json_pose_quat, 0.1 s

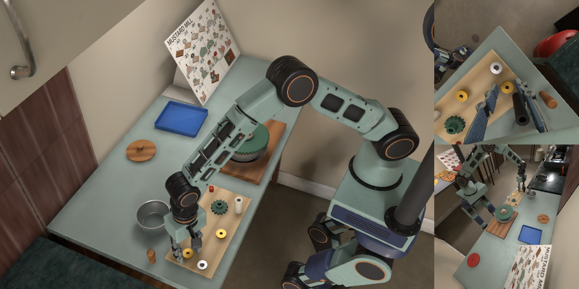R 393 433 33, 0 1 -100, 34 94 1, 46. Base. Camera 12 888 1070, 37 -59 -72, -85 -53 0
{"arm": {"position": [0.393, 0.433, 0.033], "rotation": [0.000, 0.173, 0.985, 0.004], "gripper": 0.046}, "base": [0.000, 0.000, 0.000]}

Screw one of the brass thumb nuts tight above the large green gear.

{"arm": {"rotation": [0.001, 0.173, 0.985, 0.004], "gripper": 0.006}}
